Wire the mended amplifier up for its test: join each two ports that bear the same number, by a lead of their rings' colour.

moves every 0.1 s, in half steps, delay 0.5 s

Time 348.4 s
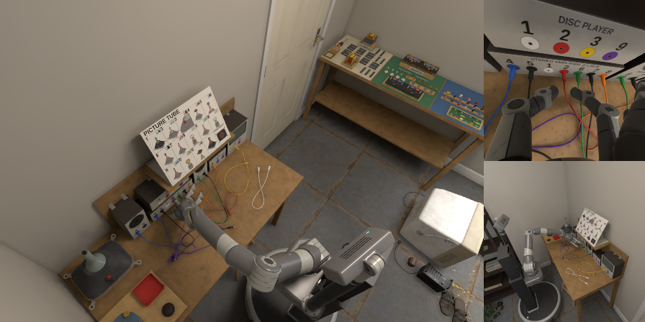C554 R443842424461572557567479572021t500477676i530625656m500521678r470625656e539764320

Rt500445504m500554503
Rt500446498m500557496
Rt500457493m500539494
Rm500519495
hold
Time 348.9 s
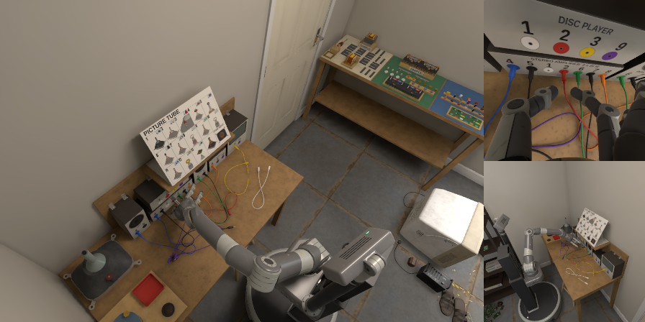C554 R443842424461572557567479572025t500475677i530625656m500524679r470625657e539764320

R500500500t500496498
Rt500501498m500501498
Rt500497497m500492502
Rt500520507m500477507
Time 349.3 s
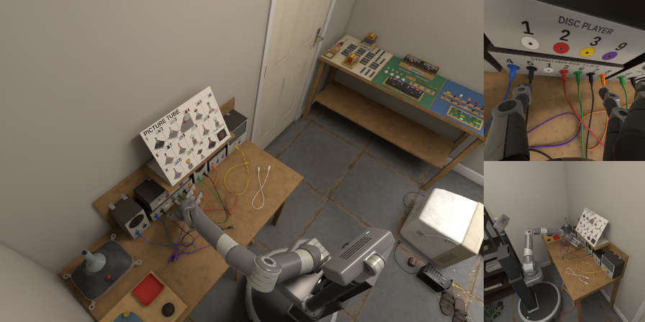C554 R443842424461572557567479572142t500419680i530625656m500584680r470625657e539764320

Rt500535510m500477506
Rt500534509m500476505
Rt500523504m500476503
Rt500514501m500476501
